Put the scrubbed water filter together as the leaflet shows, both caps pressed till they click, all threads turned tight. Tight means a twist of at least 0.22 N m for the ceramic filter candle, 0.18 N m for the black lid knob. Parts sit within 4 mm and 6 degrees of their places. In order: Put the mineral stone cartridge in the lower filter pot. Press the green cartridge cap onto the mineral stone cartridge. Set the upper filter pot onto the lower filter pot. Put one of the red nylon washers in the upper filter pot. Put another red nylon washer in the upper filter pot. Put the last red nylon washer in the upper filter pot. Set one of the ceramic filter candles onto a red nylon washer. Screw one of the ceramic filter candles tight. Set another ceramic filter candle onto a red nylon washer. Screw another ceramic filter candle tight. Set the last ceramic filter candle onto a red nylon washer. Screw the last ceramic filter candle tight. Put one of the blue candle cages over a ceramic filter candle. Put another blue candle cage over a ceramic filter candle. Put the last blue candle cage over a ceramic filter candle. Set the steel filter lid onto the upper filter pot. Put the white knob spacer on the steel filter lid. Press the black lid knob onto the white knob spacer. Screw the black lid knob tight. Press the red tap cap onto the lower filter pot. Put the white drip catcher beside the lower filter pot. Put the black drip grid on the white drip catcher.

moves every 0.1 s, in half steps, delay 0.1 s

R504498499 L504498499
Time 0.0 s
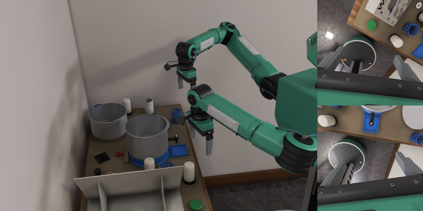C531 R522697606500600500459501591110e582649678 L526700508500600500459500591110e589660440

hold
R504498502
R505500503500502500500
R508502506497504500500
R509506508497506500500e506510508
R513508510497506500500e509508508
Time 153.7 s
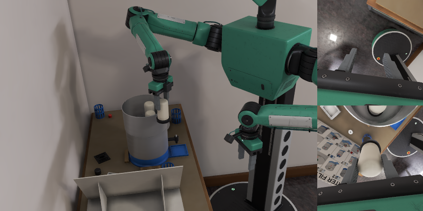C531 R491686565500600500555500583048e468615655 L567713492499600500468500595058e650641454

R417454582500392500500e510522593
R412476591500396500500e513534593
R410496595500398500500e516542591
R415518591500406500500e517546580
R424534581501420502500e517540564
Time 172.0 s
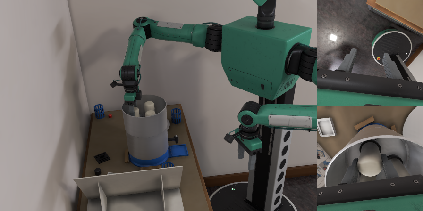C531 R457717599500600499528501596048e472638689 L567713493500600500468500595058e650641454

R504506502503618500500
R504506502503618500500
R504506502502618499500e496496493
R504506502502618499500
R504506502502618499500
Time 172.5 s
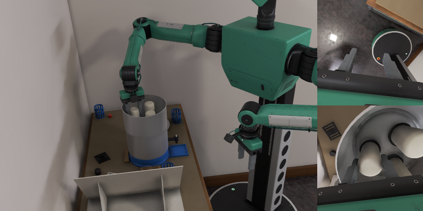C531 R457717599500600499598500520048e472638689 L567713493499600500468500595058e650641454

R504506502502620499500
R504506502502618499500e496500493
R504506502500618500500
R504506502500618500500
R504506502500618500500e498502494
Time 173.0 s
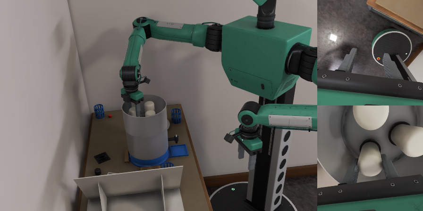C531 R457718599500600500564500423048e472638689 L567713492499600500468500595058e650641454

R504506502500618500500
R503506500500620500500
R503506500500620500500e496500493
R504506502500618500500
R504506502500618500500
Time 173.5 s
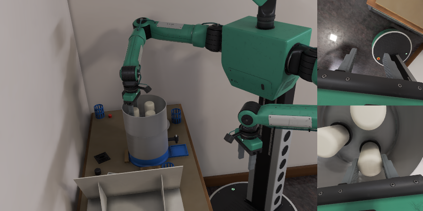C531 R457718599500600500452500412048e472638689 L567713493499600500468500595058e650640454

R504506502500616500500e498502494
R504502502500610500500
R503498500500596500500
R503498500500558500500
R503498500500522500500
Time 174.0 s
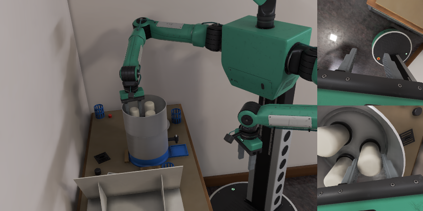C531 R457718599500600500401500488048e472639689 L567713493500600500468500595058e650640454

hold
hold
R504498502500500500512
hold
hold
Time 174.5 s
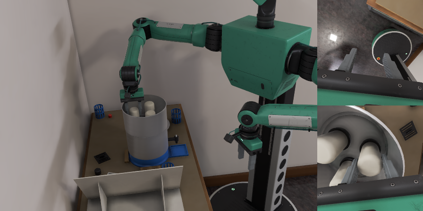C531 R457718599500600500400500492058e472639689 L567713493500600500468500595058e650640454

hold
R503498500500494500500
R503498500500460500500
R501498502500424500500e498494494
R501498502500398500500
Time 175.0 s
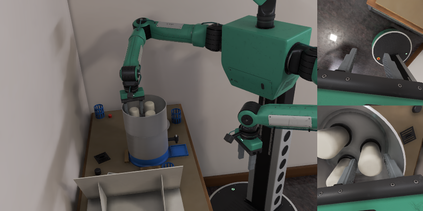C531 R457718599500600500404500473060e472639689 L567713493500600500468500595058e650640454

R502496499500386500500
R503498500500382500500
R503498500500382500500e499496498
R503498500500384500500
R503498500500382500500
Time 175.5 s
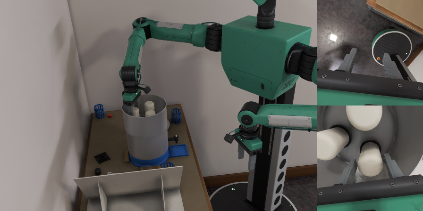C531 R457718599500600500486500401060e472639689 L567713493500600500468500595058e650641454

R501498502500382500500e499498498
R501498502499384498500
R503498500499390498500
R504500502500406500500e499498498
R503498500498442501500
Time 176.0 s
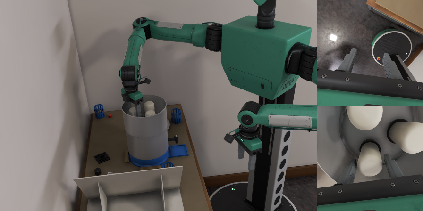C531 R457718599501600500572500430060e472639689 L567713493500600500468500595058e650641454

R503498500500478500460
R501498502500498500460
R503498500500502500460
R503498500500500500490
R503500500500506500490
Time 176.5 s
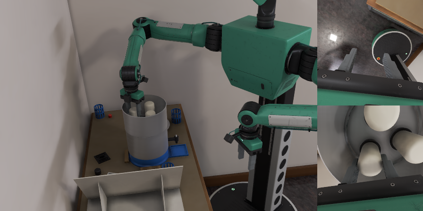C531 R457718599500600500583500444048e472638689 L567713493500600500468500595058e650640454

R503504500500536500490
R503510500500570500500
R501512502500592500500e497502490
R501512502500602500500e498500494
R501512502501608502500e498500494
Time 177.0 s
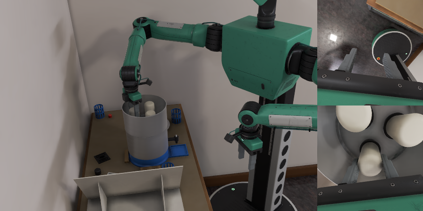C531 R457718599500600500543500410048e472638688 L567713493499600500468500595058e650641454

R501512502501608502500
R501512502501600502500
R501512502501590502500
R501512502501572502500
R503512503501556502500
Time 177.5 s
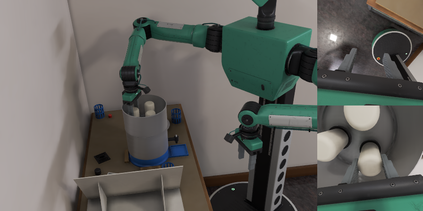C531 R457718599500600499452500412048e472639689 L567713493499600500468500595058e650641454

R503512503501546502500
R503512503501542502500e496494493
R503512503501528502500e496496493
hold
hold
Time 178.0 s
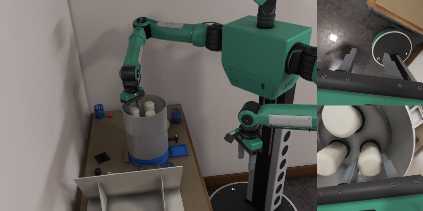C531 R457718599500600499431500428048e472638689 L567713493499600500468500595058e650640454

hold
R501512502501504502510
hold
R501508502
hold
hold
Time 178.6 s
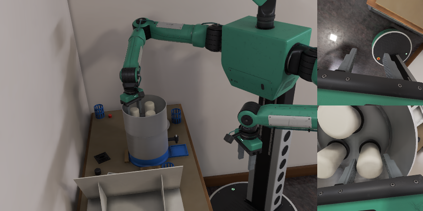C531 R457720599500600500430500429058e472639688 L567713492500600500468500595058e650641454

hold
hold
hold
hold
hold
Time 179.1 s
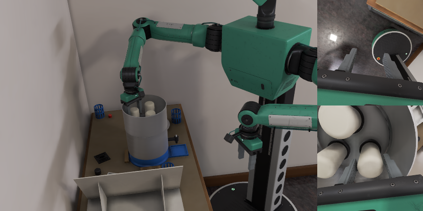C531 R457719599500600500429500429058e472639688 L567713492500600500468500595058e650641454

R504476502
R504452502
R504434499499492498500
R505426491499480498516
R513426471497462497500
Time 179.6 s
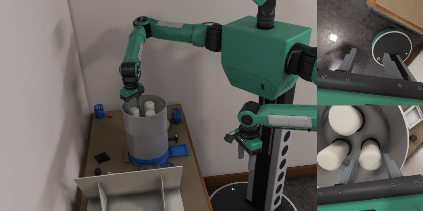C531 R458709599500600499432500426060e473636690 L567713493500600500468500595058e650641454

R521432447498446494500e483472452
R531446415496426493500e474470418
R543464392497410490500e469474393
R550486385498402488500
R556504392500400487500
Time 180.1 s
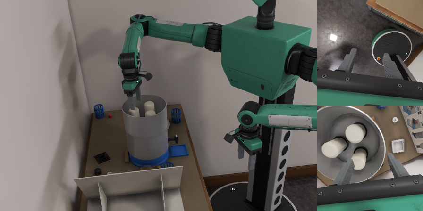C531 R465695579508600500490501401074e467630669 L567713492500600500468500595058e650641454

R562520402501398489500
R566534417502398490500
R569550435505398491500e498522385
R568566454508398491500e504524392
R564580470509398492500
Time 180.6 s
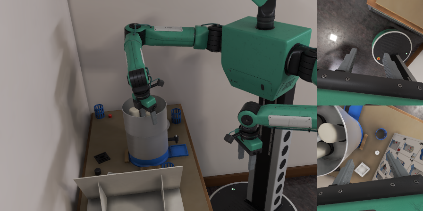C531 R480703558513598512568500427074e464633643 L567713492500600500468500595058e650641454

R558590483509398495500
R551600489510398497500
R543606493510398500500
R536612493510400502500e522546427
R530616496511404504500e527548429
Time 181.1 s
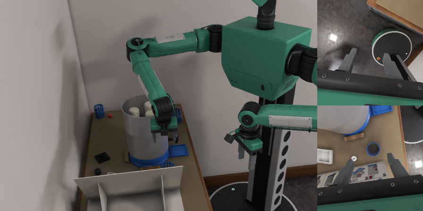C531 R494728552496596528599500513074e468644620 L567713492499600500468500595058e651641454

R522616498509412505500e527552439
R514608498507424505500e523548455
R504580502503444503500
R498552504500464503500
R495524504500482503500
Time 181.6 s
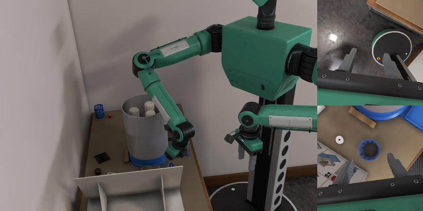C531 R499757551473593524564499577074e474656606 L567713492499600500468500595058e651641454

hold
R500498503
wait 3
R500498503
R498498504
hold
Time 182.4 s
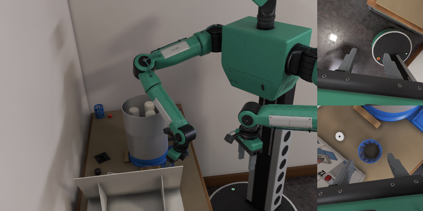C531 R499760551470593522558500582074e474657606 L567713492499600500468500595058e651641454

hold
hold
R493520511
R486542517
R484550518
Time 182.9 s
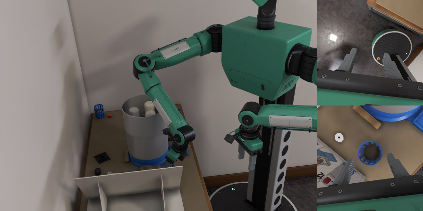C531 R497764553470593522558500582074e474660607 L567713492499600500468500595058e651641454

R486542514
R492526509
hold
R500498503
R500498503500500500460
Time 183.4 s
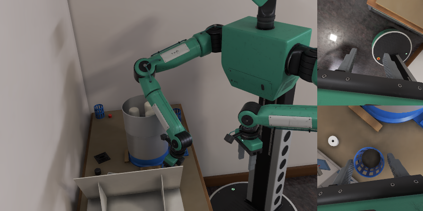C531 R495770554470593522558500582074e474663608 L567713492499600500468500595058e651641454

R500498503500500500460
R501498502500500500460
R501498502500500500490
R501498502500500500490
R500498503500500500490
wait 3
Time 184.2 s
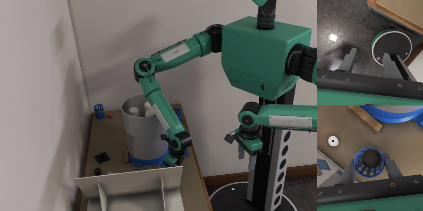C531 R495770554470593522558500582058e474663608 L567713492499600500468500595058e651641454

hold
R500478503
R497452503
R488418502499502498500
R480394501
R471380503500502500500e482420528
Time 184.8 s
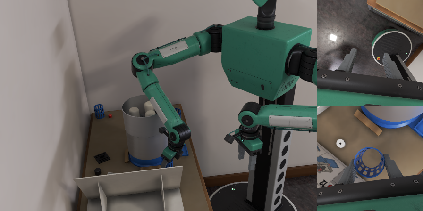C531 R493758554470593521558500581058e472657610 L567713492499600500468500595058e651641454

R468378503
R466378502500504500500
R464378504
R465378505
R465376505501502502500
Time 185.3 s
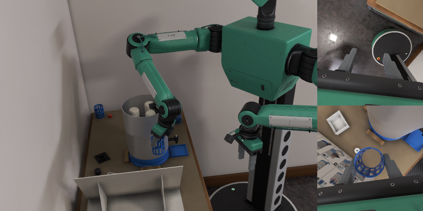C531 R483722554471593522560500580058e468633623 L567713492499600500468500595058e651641454

R466378510501504502500e501436533
R464380517500504500500e502438540
R462384532e502444553
R457394551500502500500
R453416575502504499500
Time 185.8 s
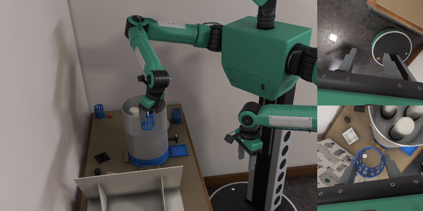C531 R474694559471593522562501579058e468620633 L567713492499600500468500595058e650641454

R453438596
R454468611501502502500
R455490618501502502500e506510617
R461514616501504502500e509520612
R468526605e512530599
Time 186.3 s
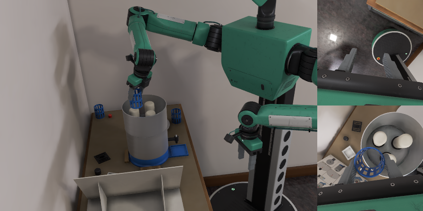C531 R460684589471593523564501577058e469618668 L567713493499600500468500595058e651641454

R479536575e509530568
R489536543
R497520515
hold
R504498499
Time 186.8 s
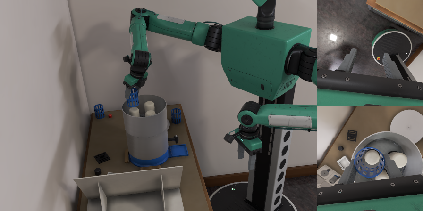C531 R457691600471593524564500577058e471623679 L567713492500600500468500595058e650641454

hold
hold
hold
hold
hold
hold
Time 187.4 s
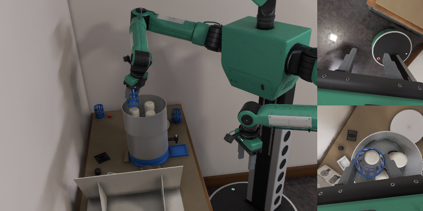C531 R457691600471593524564500577058e471623679 L567713492500600500468500595058e650641454

R503516500
R503536500
R501552502
R501558502
R503562503
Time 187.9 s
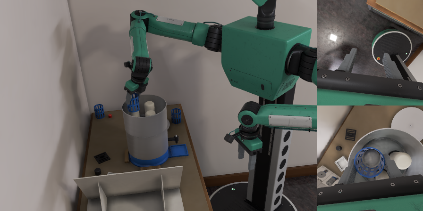C531 R457702599471593524564500577058e469627677 L567713492500600500468500595058e650641454

R503562503e492518481
R501560502
R501554502
R501546502
R503534500
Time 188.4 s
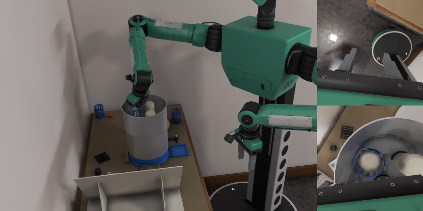C531 R457717600471593524564500577058e467632674 L567713492500600500468500595058e650641454

R503518500
hold
hold
hold
R501498502500500500510
hold
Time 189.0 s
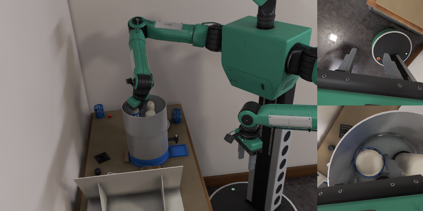C531 R457719600471593524564500577058e467633673 L567713492499600500468500595058e650641454

hold
hold
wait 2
R503478500
R503454503
R503436510
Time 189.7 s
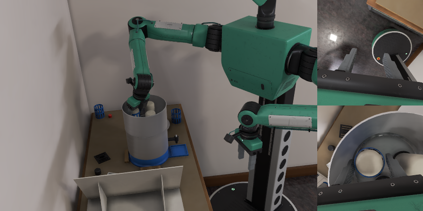C531 R457718600471593524564500577068e467633673 L567713492500600500468500595058e650641454

R502432524500502500506e513478531
R491432552e523482562
R479438578500502500500e532496583
R458464597502504499500e538514596
R439490602502504499500e539524585
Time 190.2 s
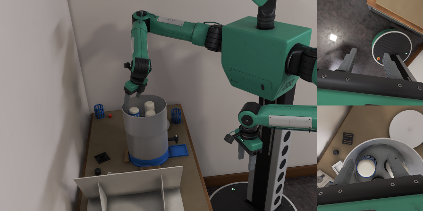C531 R453700612471593524565501576074e475630693 L567713492499600500468500595058e650641454

R426518598500504500500
R419536588500506500500
R419550580
R419556578501506502500
R422560578501506502500
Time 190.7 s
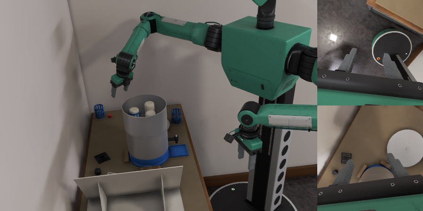C531 R432708636473593525568500573074e483638707 L567713493500600500468500595058e650641454

R425562578501506502500
R427564578
R430566582500504503500
R435566585500506503500
R442566590498506501500
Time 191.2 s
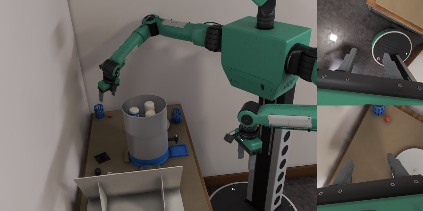C531 R412726657475593527572500569074e484643709 L567713493500600500468500595058e650641454

R449564592498504501500
R454564595500504503500
R460566596501504502500
R463568596501506502500
R467570592e485530476
